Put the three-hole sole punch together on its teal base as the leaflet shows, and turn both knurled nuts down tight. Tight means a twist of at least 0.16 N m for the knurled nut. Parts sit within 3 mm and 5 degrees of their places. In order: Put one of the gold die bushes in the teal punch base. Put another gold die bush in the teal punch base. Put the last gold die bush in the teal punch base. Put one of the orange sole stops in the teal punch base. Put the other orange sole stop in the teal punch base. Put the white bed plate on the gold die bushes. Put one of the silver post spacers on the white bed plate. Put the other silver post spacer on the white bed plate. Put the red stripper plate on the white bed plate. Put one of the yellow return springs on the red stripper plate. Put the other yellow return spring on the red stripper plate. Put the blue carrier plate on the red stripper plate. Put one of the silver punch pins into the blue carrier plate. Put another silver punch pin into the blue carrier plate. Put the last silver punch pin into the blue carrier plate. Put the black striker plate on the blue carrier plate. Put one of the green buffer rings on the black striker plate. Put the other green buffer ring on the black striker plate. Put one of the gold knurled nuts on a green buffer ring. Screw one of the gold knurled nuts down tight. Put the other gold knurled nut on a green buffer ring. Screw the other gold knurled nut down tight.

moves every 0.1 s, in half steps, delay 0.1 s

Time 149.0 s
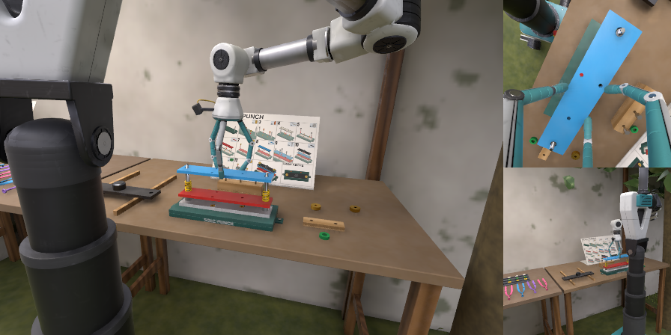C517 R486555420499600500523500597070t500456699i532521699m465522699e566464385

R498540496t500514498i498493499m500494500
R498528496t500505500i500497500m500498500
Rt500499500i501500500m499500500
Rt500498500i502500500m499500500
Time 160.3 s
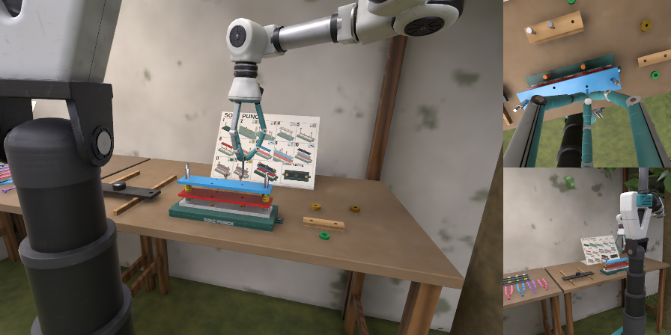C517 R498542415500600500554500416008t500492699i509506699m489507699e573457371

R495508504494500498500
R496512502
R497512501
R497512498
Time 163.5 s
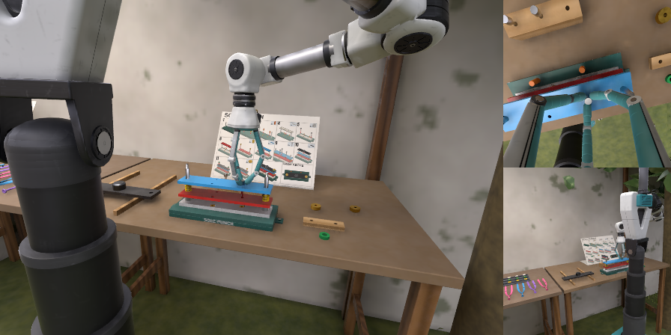C517 R498559416500600497554497416010t500491699i510506700m488507699e571465374

Rt500498500i501501500m499501500
Rt500497500i502501500m498501500
Rt500494500i505502500m496502500
Rt500494500i505502500m497501500
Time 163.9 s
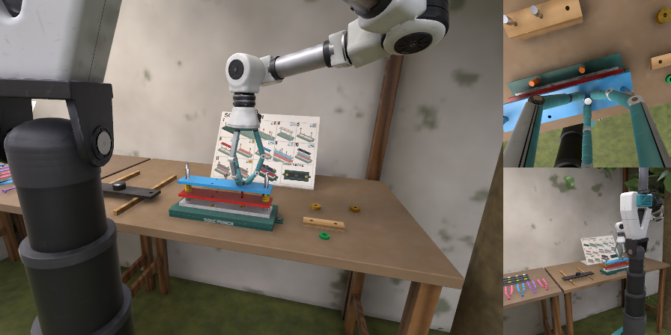C517 R498559416501600497554497416015t500488699i512507700m486508699e571465374

Ri503501500m499500500
Ri500501500m501499500
Ri499500500
Rt500499500
hold
R497498498
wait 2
R497478501t500499500i501500500m499501500
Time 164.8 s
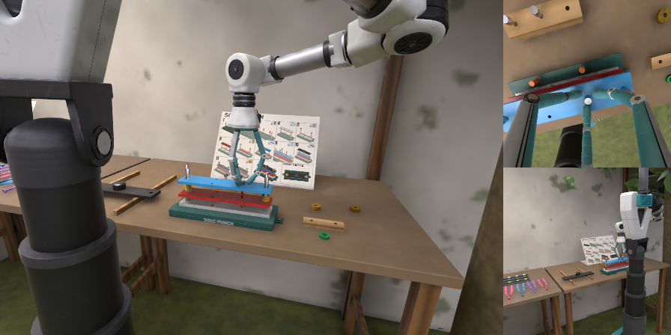C517 R498559416501600497553497416022t500482699i515509699m485509699e571465374

R497458508500502500500
R495446537501516498500
R492452571501532498500
R491472611503550499500e471508555
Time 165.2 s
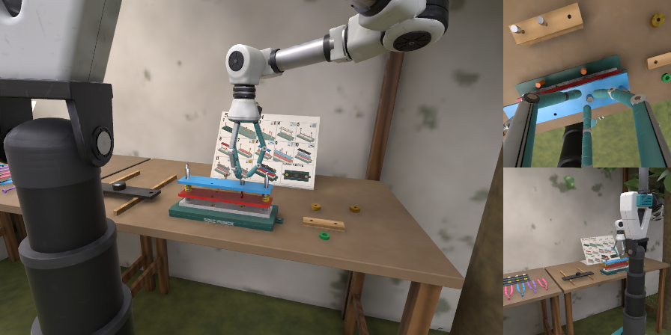C517 R498553419501600497550497413024t500482699i516509700m484509699e571463374

R489490638503564499500e463514569
R490510648503574499500e454522575
R488524647504576500500
R490538627506572499500
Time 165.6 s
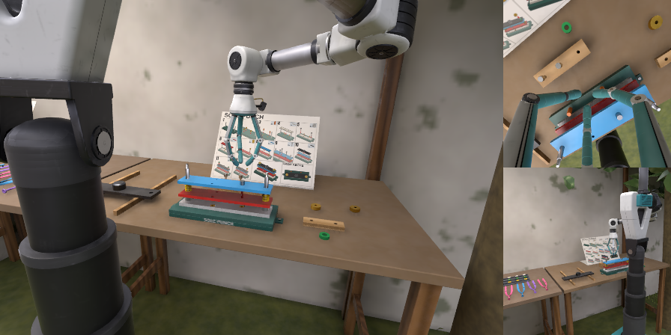C517 R496552441500600497515498401024t500482699i516509700m484509699e565466386

R492546602506564499500
R494550565506546499500
R496546533503526499500
R498532511503512499500
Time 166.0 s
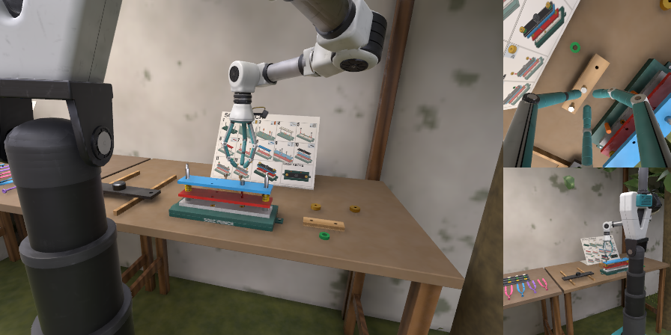C517 R495560458500600499481499402024t500482699i516509700m484509699e556471395

hold
hold
hold
hold
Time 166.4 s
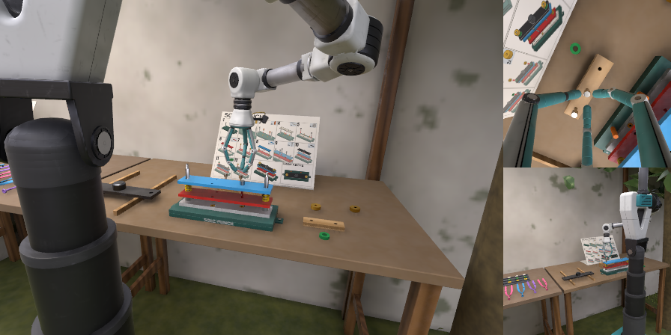C517 R495563459500600500478500403024t500482699i516509700m484509699e555473396

R498510499
R498524499
R498532499
R498530499
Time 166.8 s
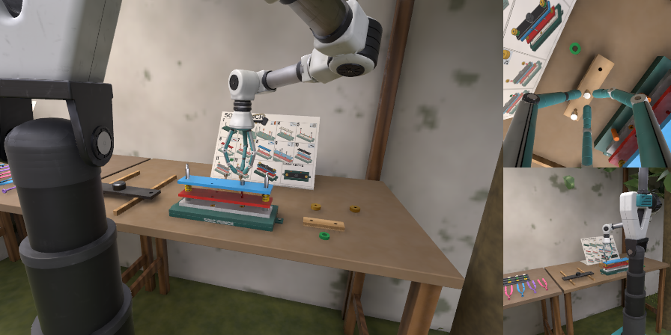C517 R495567459500600500478500403024t500482699i516509700m484509699e555475396

R498520499
hold
hold
Rt500502500i498499500m502499500
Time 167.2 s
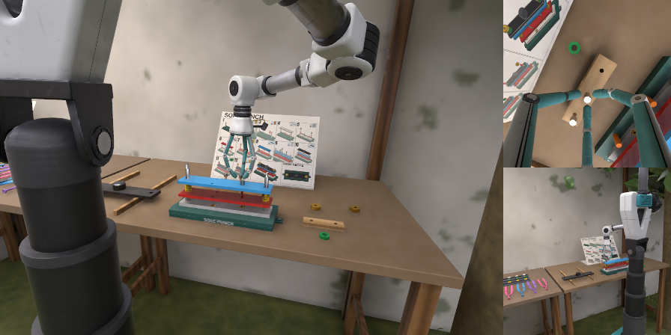C517 R495570459500600500478500403024t500482699i516509700m484509699e554476396

Rt500504500i496498500m504497500
Rt500504500i496498500
Rt500504500i496497500m504498500
Rt500504500i496497500m504498500
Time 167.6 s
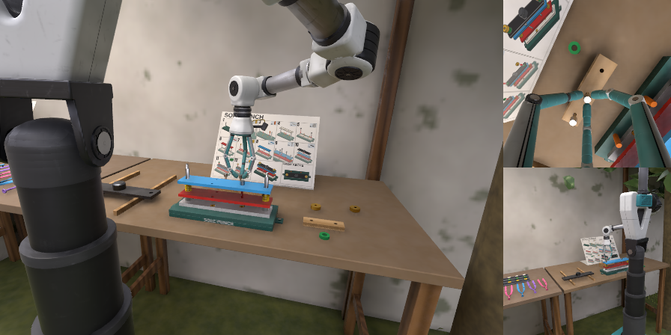C517 R495570459500600500478500403015t500486699i512507699m488507699e554476396

Rt500504500i496498500m504498500
Rt500501500i498499499m501499499
Rt500505498i492496497m508496497
Rt500510496i486492494m514492494
Rt500513495i483490492m518490492
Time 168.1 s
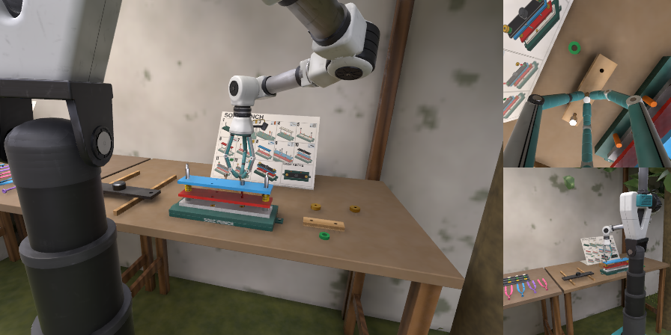C517 R495570459500600500478500403011t500488699i510506700m489506699e554476396

hold
hold
R497474498i484491493
R496448495
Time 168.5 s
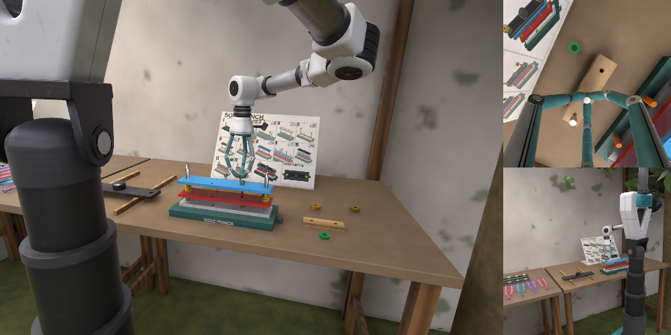C517 R495570459500600500478500403009t500489699i509505699m490506699e554476396

R488414478
R479396455
R463392421
R450398394
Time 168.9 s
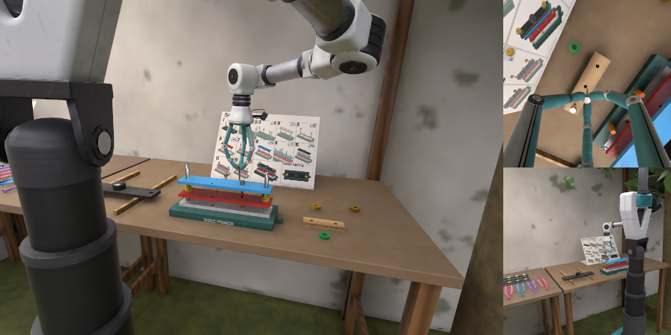C517 R494559457500600501478501403009t500489699i509505699m490506699e557472395

R441412374e527470477
R439426373e520474484
R445444382
R452462400i484492493m517489492
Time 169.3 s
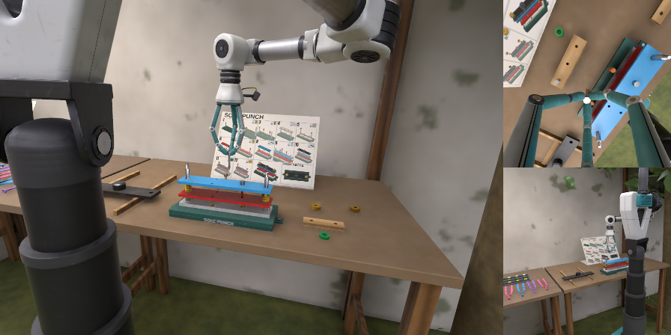C517 R484542436500600501478501403009t500489699i509505699m490506699e561466392

R466488431
R479508458
R490514479
hold
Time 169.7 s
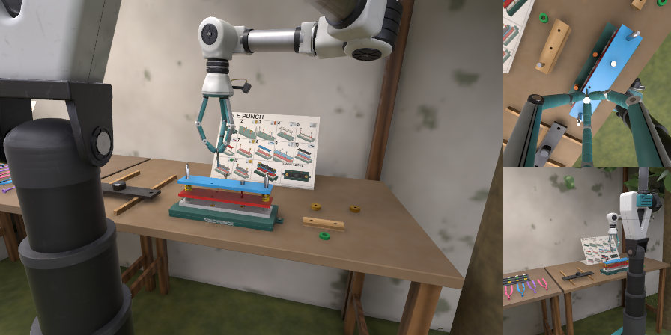C517 R479540425500600501478501403009t500489699i509505699m490506699e561467391

hold
hold
R497500498
R497504498
R497508498
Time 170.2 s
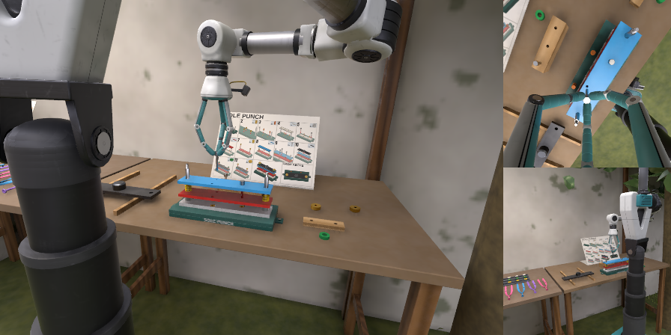C517 R479541424500600500478500403009t500489699i509505699m490506699e561467391

R497510498
R497512498
R497512498
R497512498
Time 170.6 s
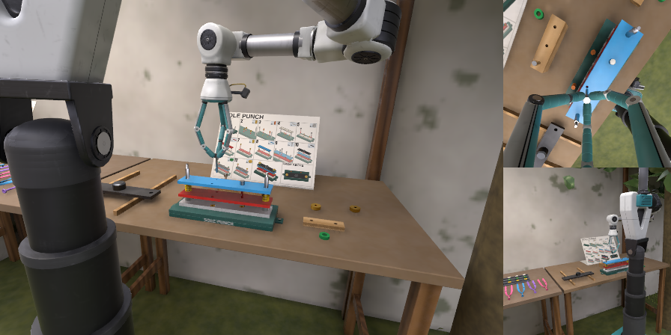C517 R479543424500600500478500403009t500489699i509505699m490506699e561468391

R498512499
R498512499
R498512499
R497512498
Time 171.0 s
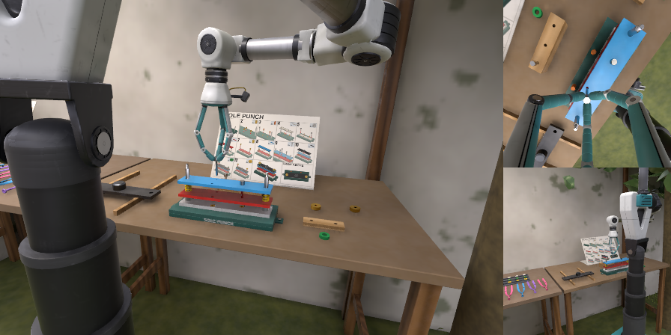C517 R479545424500600500478500403009t500489699i509505699m490506699e560469391

R497512498
R497512498
R499512497
R499512497
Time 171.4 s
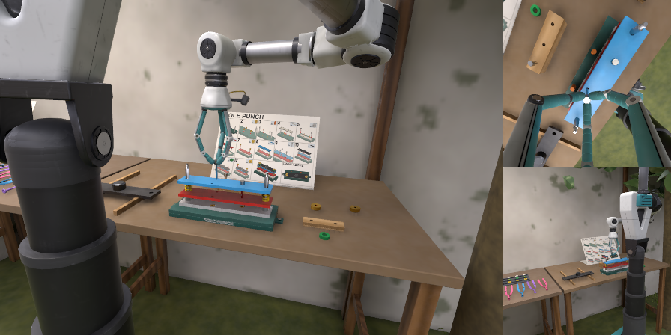C517 R479548424500600500478500402009t500489699i509505699m490506699e560470391

R499512497
R498512499
R497512498
R497512498
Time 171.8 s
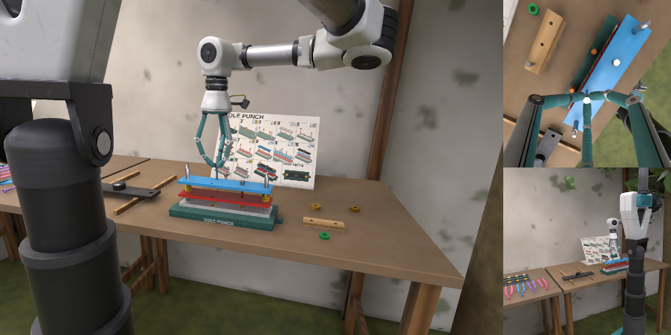C517 R479550424500600500478500403009t500489699i509505699m490506699e560471391

R497512498
R498512499
R498512499m517488492
R497512498
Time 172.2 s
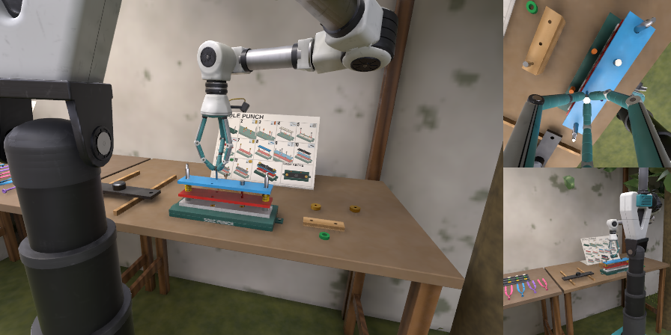C517 R479552424500600500478500402009t500489699i509505699m490506699e560472391

R498512496
R498512496
R499512497
R498512499
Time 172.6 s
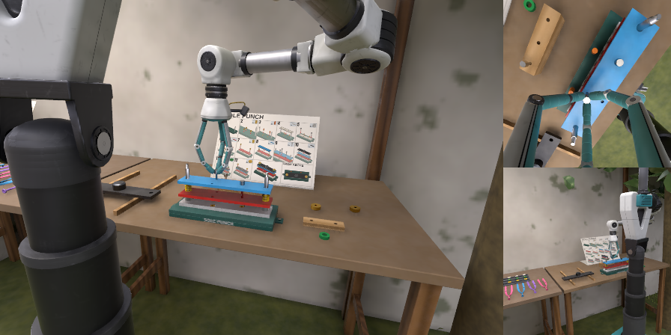C517 R479555424500600500478500402009t500489699i508505699m490505699e560473390

R498512499
R498512499
R497512498
R497512498t500509497i488494496m513492495
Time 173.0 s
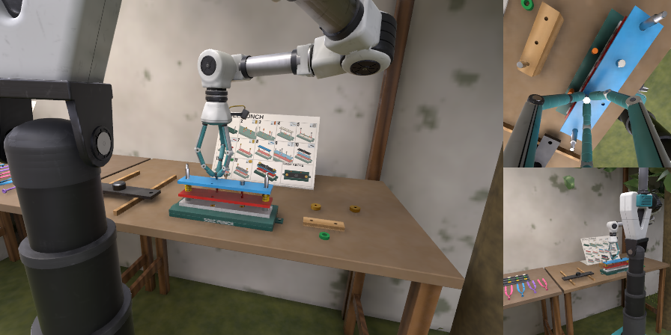C517 R479557424500600500478500403009t500489699i508505699m490505699e559473390

Rt500503499i496498499m504497499
Rt500499500i501500500m499500500
Rt500499500i501500500m499500500
Rt500498500i501501500m499501500
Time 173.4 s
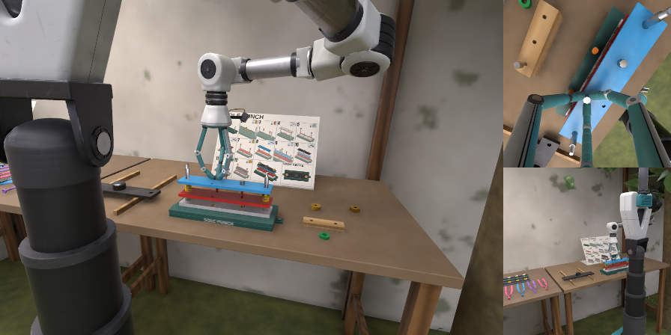C517 R479559424500600500478500403011t500488699i510506699m489506700e559474390

Rt500498500i502501500m498501500
Rt500497500m497501500
Rt500498500i503502500
Ri503502500m499501500
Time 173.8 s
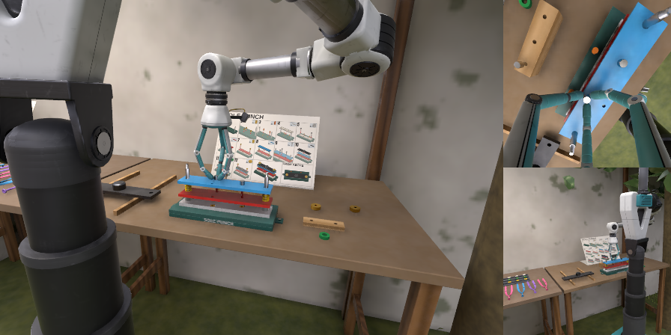C517 R479559424500600500478500403016t500485699i512507700m486507700e559474390

Rt500499501
hold
Rt500499500
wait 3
R498484499
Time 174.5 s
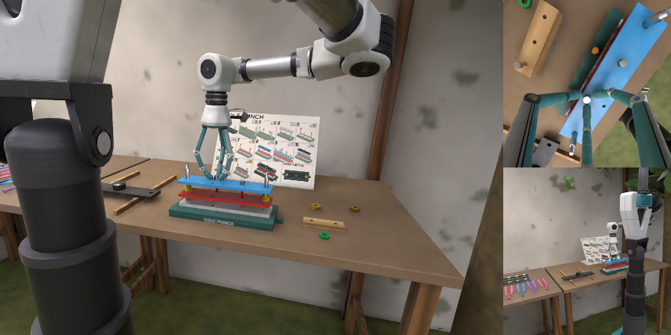C517 R479559424500600500478500403021t500483699i515509700m485508700e559474390

R498470503t500499500i501501500m499501500
R500464526500508500500
R501470553500520500500
R505482591500538500500
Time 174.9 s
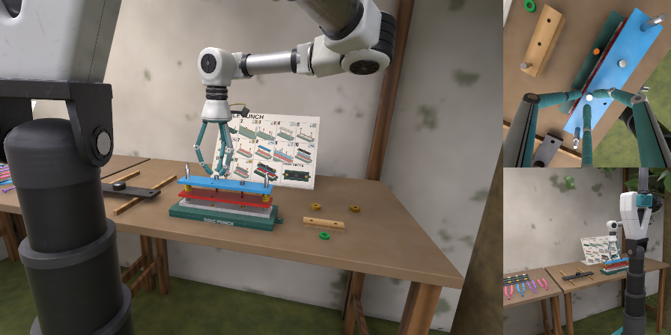C517 R479555426500600500476500403023t500482699i516509700m485509700e559473390

R507492621500552500500e471500538
R509502637500562500500e464502546
R508512636500566500500
R507526619503566499500
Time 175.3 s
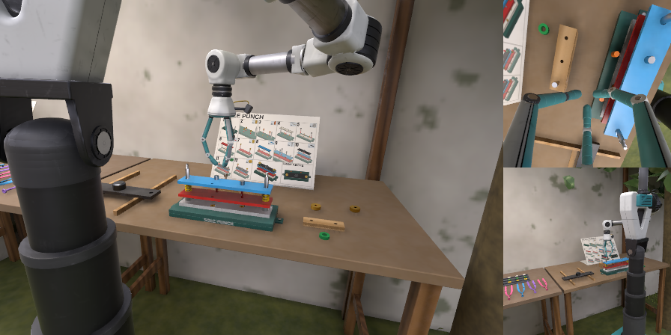C517 R480555449500600499444499417023t500482699i516509700m484509700e553473399

R506538594503558499500
R503544559503542499500
R500542529
R499528509
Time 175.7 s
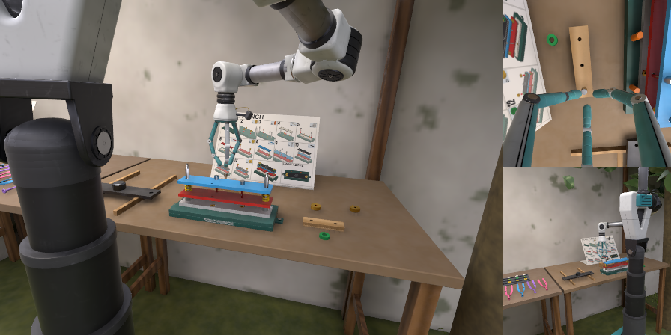C517 R481561461500600499425499434023t500482699i516509700m484509700e548476403

hold
R498502499
hold
hold
R499512497
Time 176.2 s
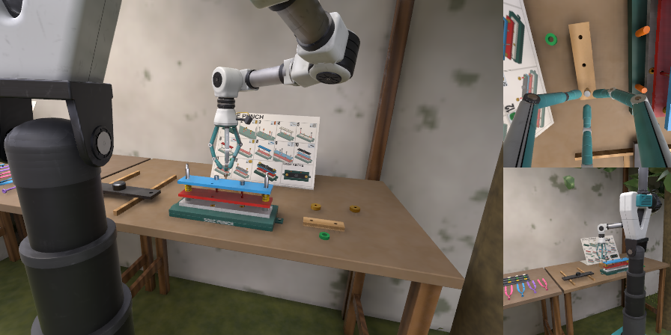C517 R481564462500600500423500436023t500482699i516509700m484509700e547478403

R499524497
R499532497
R499530497
hold
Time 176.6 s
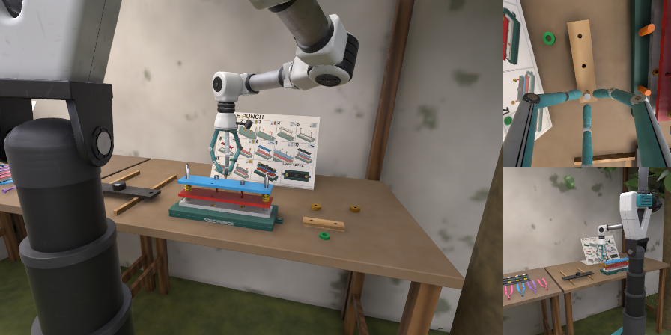C517 R482568462500600500424500436023t500482699i516509700m484509700e546479403

R498508499
hold
Rt500502500i497498500m503498500
Rt500504500i496497500m505497500
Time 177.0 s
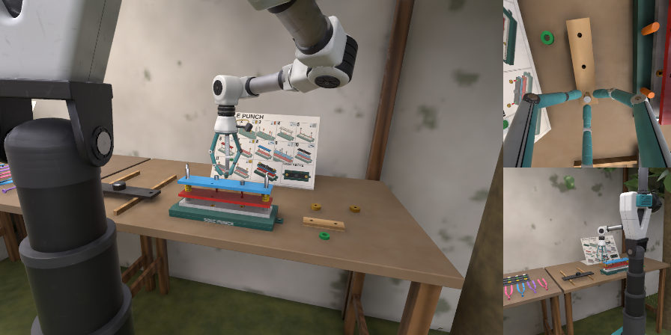C517 R482570462500600500424500436023t500482699i516509700m485509700e546480402

Rt500504500i496497500m505497500
Rt500504501i495497500m505497500
Rt500504500i495497500m505497500
Rt500505500i499500500m501499500
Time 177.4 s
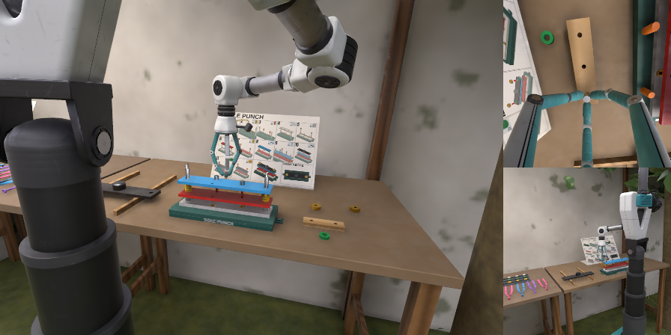C517 R482570462500600500424500436012t500487700i511506700m490506700e546480402

Rt500505498i494496497m507496497
Rt500509496i487492494m514492494
Rt500513494i481488491m519489491
Ri482490492
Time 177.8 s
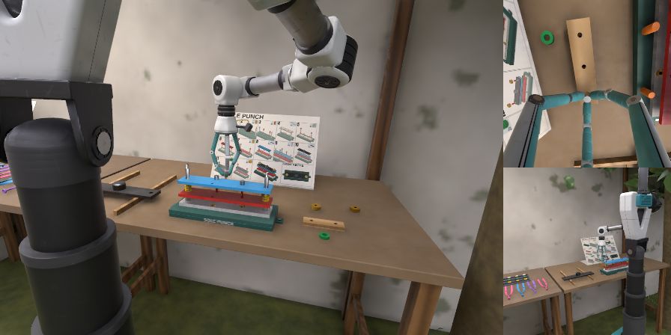C517 R482570462500600500424500436009t500489699i510505699m491505700e546480402

Ri482490492
Rt500512496
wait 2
R498476496
R499452494
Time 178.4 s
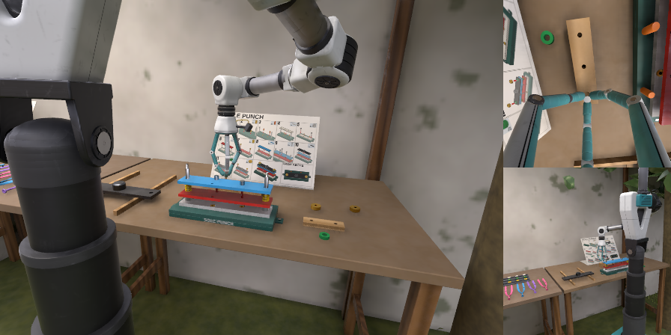C517 R482570462500600500424500436008t500489699i510505699m492505699e546480402

R496422483500502500500
R493406462
R489400429498506499500
R486402396498508499500
